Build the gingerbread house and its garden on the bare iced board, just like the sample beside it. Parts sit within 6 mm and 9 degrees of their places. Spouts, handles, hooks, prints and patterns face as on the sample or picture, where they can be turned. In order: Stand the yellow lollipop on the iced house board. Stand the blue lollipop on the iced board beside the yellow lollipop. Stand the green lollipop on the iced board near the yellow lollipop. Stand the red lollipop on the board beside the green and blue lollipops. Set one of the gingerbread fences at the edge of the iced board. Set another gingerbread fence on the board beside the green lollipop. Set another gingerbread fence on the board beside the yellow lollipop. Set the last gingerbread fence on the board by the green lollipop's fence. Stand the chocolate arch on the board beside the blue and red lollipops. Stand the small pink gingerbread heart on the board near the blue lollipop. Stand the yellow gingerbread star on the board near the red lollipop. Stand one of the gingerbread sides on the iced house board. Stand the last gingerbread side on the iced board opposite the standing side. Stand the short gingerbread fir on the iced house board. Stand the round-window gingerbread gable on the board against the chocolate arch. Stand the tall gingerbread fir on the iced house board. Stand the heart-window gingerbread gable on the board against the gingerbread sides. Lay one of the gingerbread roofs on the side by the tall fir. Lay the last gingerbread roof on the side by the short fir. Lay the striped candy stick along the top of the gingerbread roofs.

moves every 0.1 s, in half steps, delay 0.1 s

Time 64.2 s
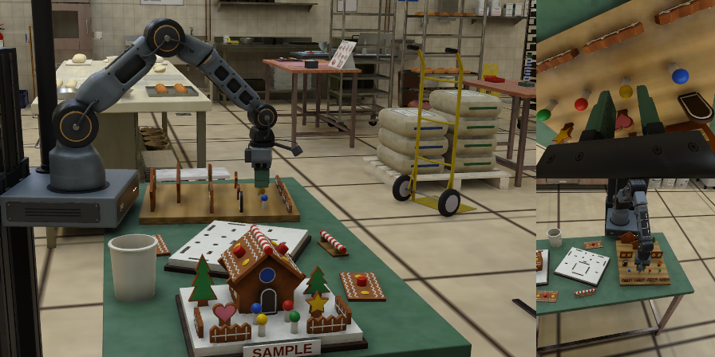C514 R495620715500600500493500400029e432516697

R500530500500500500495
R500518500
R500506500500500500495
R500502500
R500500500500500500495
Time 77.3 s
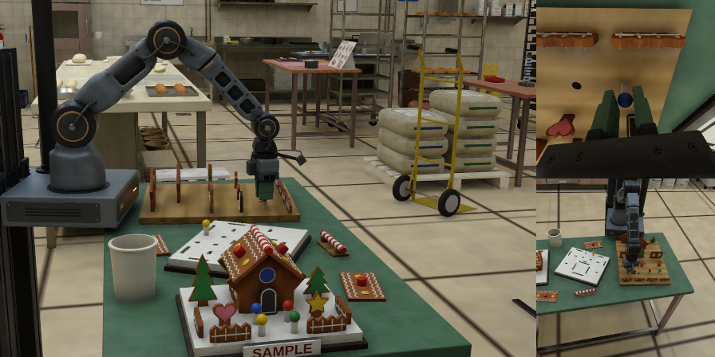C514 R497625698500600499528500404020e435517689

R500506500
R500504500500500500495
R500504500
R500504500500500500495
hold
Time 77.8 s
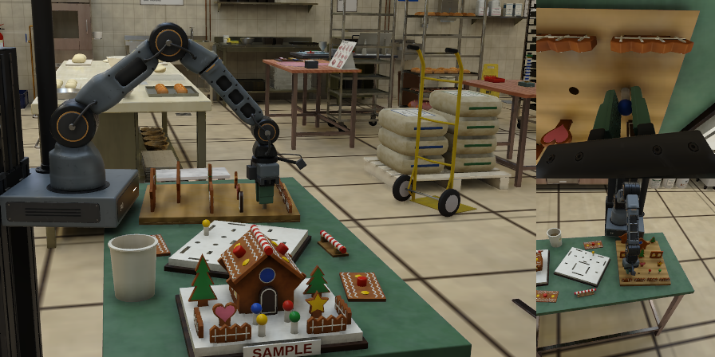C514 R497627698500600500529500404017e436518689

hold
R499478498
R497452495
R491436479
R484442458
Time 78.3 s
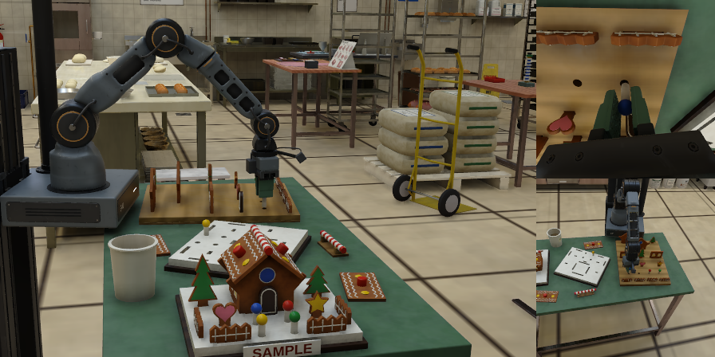C514 R497620697501600500529500404017e434516688

R475462430
R469480410
R464496399
R461504396498500501500
R460508394
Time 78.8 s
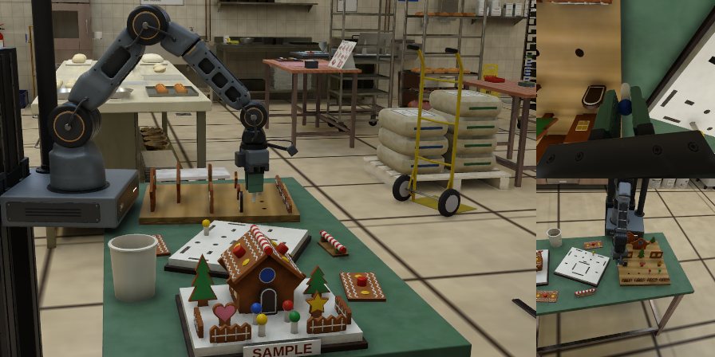C514 R489614676500600501529500404017e426508679

R462508393
R462508393
R460508394
R461508396
R464510399
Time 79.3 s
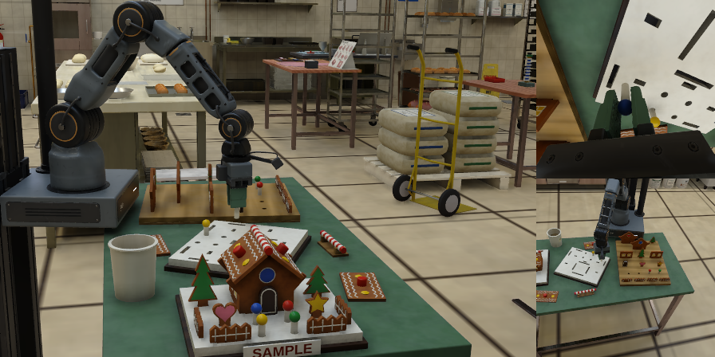C514 R479616649500600500529500404017e421506667

R470518416
R480524441
R490518471
hold
R500500500
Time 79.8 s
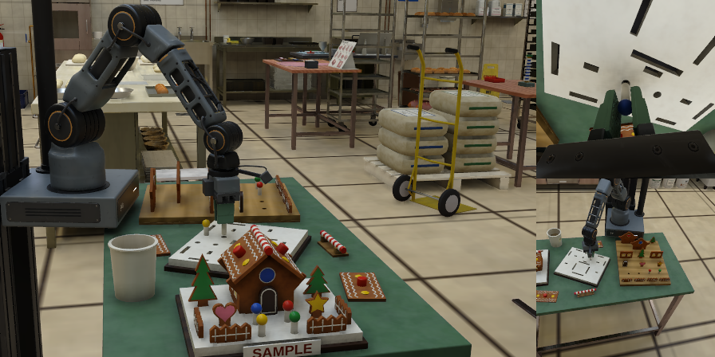C514 R473620633500600500529500404017e421508658

hold
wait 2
R500502500
R499504498
R501506497
R500510500
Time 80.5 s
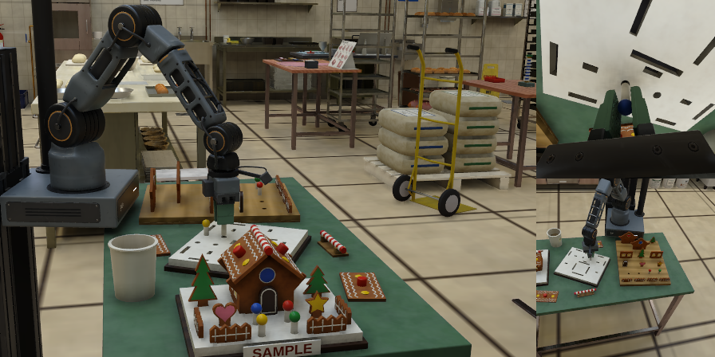C514 R473620633500600500529500404017e421508658

R500514500
R500518500
R500520500
R500518500
R500510500
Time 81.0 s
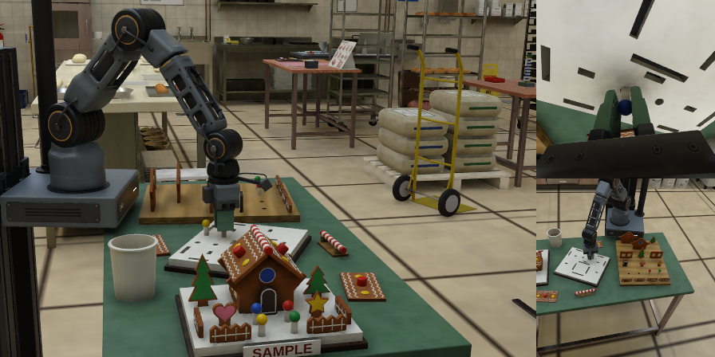C514 R473625633500600500529500404017e423510657

hold
hold
hold
hold
hold
R500502500500500500513
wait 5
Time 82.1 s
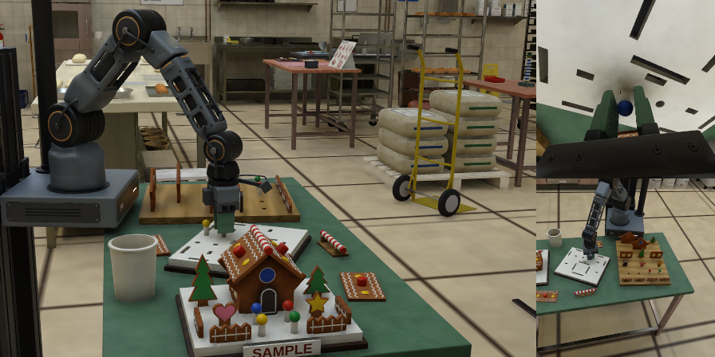C514 R473625633500600500529500404027e423511657

hold
hold
hold
hold
hold
R500474500
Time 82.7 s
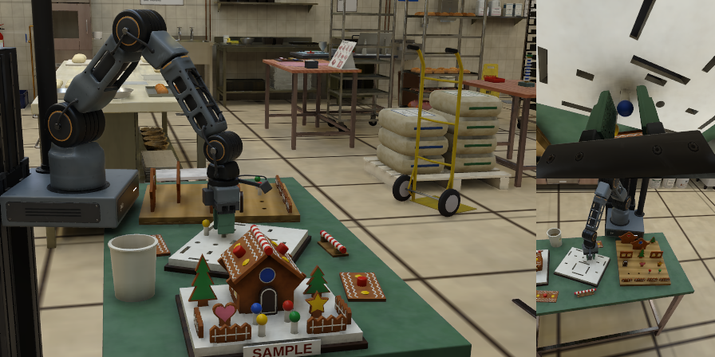C514 R473625633500600500529500404030e423511657

R501450504
R505444528
R509456557
R515474584
R516492603
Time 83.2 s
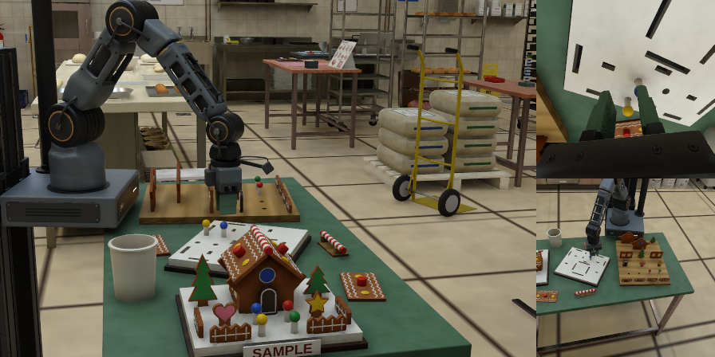C514 R474615640500600500529500404030e419505662

R517500611
R520502612
R519502610
R519502610
R520500612
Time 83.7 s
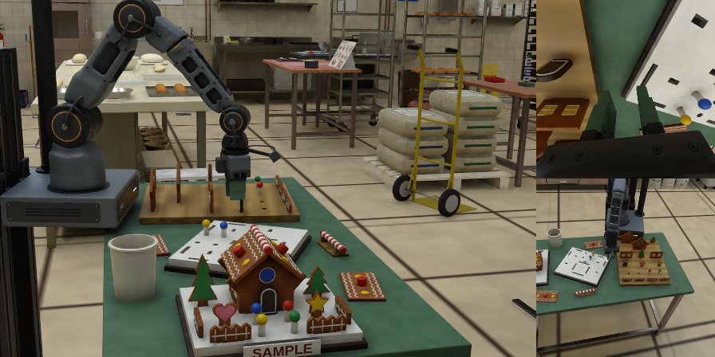C514 R479614669500600499529499404030e420504674

R520500612
R518502613
R517502611
R517502611
R520502612
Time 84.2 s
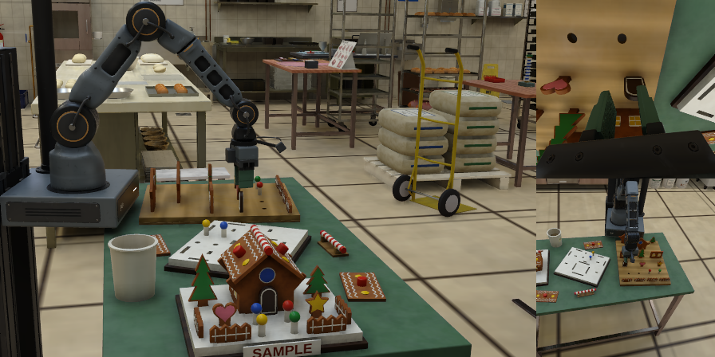C514 R484615698500600499529499404030e422506687

R520502612503500501500
R519500610
R519500610
R519500610
R519502610
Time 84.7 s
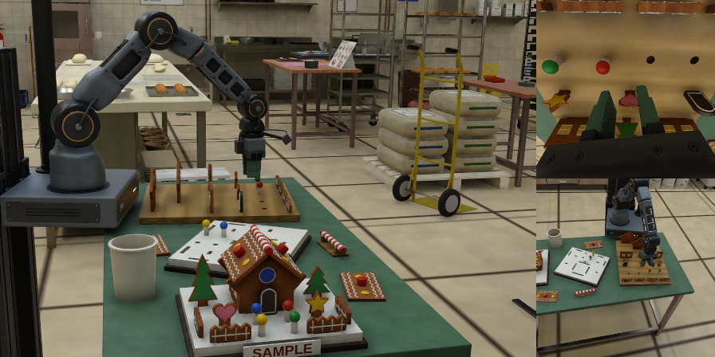C514 R489615727500600500529500404030e426512700

R515504605
R512512586
R510520561
R507516532
hold
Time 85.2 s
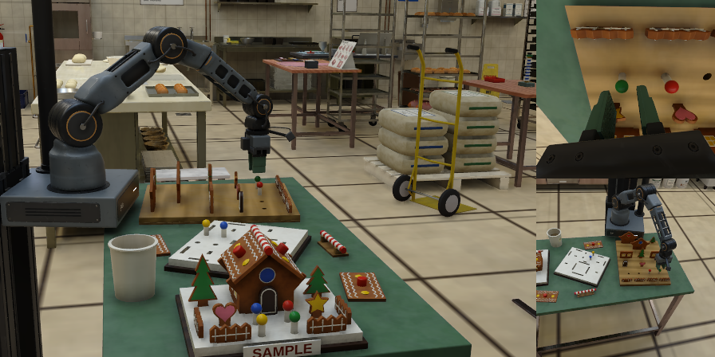C514 R492618749500600500529500404030e430522712

hold
hold
hold
hold
R500512500500500500495
R500524500
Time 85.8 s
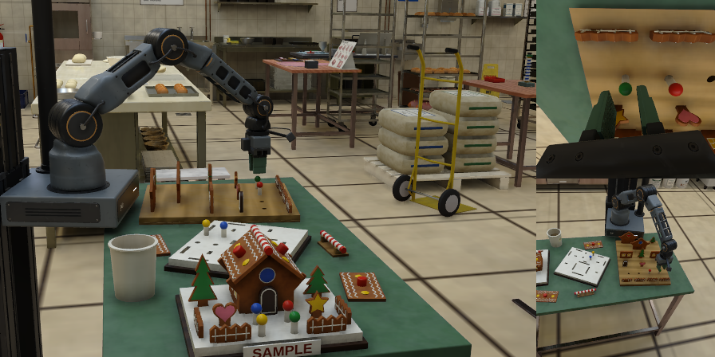C514 R492618750500600500529500404030e431523713

R500538500
R500540500
R500532500500500500495
R501518502
R500506500500500500495
